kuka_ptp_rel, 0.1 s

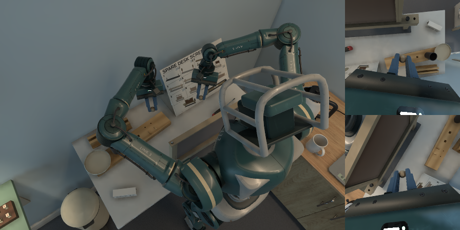R joints 120 35 -117 106 -44 69 102, 376 -76 311, -28 31 -91, 73 68 1, 18. L joints 112 29 -106 86 -59 102 37, 436 149 332, -32 11 -94, 32 95 0, 18. Torso joints 487. Base. Camera -81 394 1220, 42 -29 -86, -56 -83 0

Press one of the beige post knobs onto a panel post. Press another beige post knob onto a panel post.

R: PTP_REL {A1 1.50, A2 2.97, A3 0.79, A4 2.28, A5 0.67, A6 3.60, A7 -3.16}
R: GRIP(0.0)
L: PTP_REL {A1 2.47, A2 1.80, A3 -0.23, A4 4.60, A5 2.63, A6 -1.21, A7 5.28}
L: GRIP(0.1)
